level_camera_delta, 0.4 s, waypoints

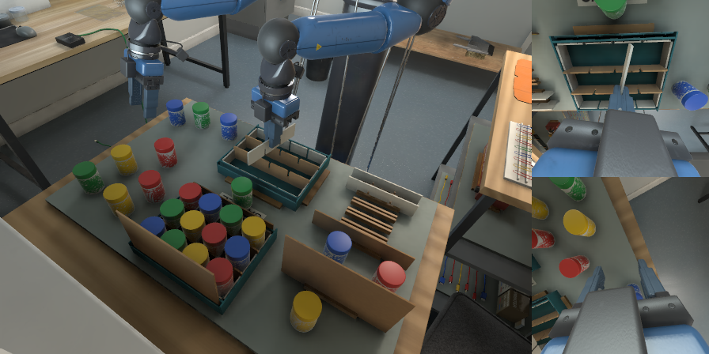R -287 433 637, -21 96 -20, -68 0 73, 62. L 31 447 540, 0 100 0, -71 0 70, 2. Base. Camera 546, 3 73 69, 100 -4 0

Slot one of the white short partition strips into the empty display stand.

R501500500 L466506520500475501498 B500500500
